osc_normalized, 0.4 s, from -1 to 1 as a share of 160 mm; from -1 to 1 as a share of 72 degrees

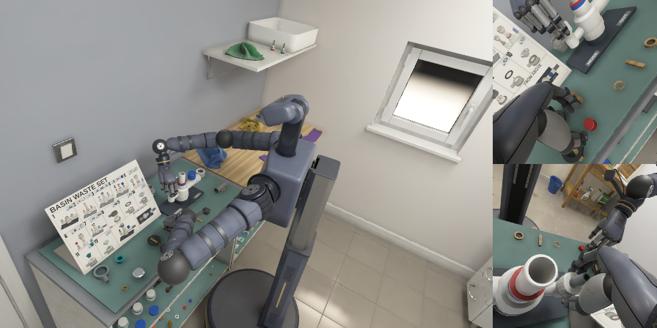R 535 28 133, -1 1 -100, -79 61 1, 34, tips 15 21 125, 24 71 126, 7 71 125, -10 40 66, -22 39 60. L 398 190 73, 0 0 -100, -87 50 0, 39, tips 15 -20 124, 24 -74 125, 6 -74 126, -10 -40 66, -21 -39 59. Base. Camera -96 983 1131, 23 -79 -57, -92 -37 14

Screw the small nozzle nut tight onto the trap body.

[0.004, -0.007, -0.004, -0.005, -0.007, -0.271, 0.63, 0.004, 0.064, -0.023, -0.005, -0.007, -0.010, 0.000, -0.014, -0.013, 0.000, 0.000, -0.019, 0.006, 0.007, -0.022, 0.000, 0.000, 0.000, 0.000, 0.000, 0.000, 0.19, 0.000, 0.000, 0.000, 0.000, 0.000, 0.000, 0.000, 0.000, 0.000, 0.000, 0.000, 0.000, 0.000, 0.000, 0.000, 0.000, 0.000, 0.000]
